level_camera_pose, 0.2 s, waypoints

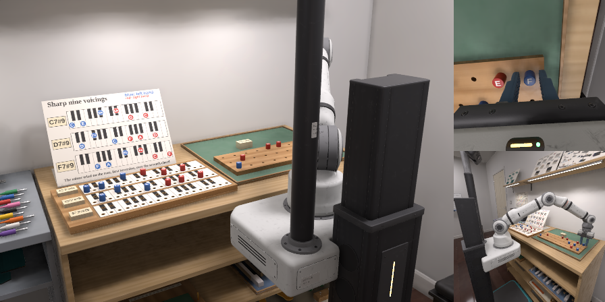R 327 547 1734, 0 100 -1, 88 1 47, 31. Base. Camera 586, -1 33 94, 100 2 0
R582637684500600499588501547031 B500500500

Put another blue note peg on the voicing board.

R582637684500600499588501547000
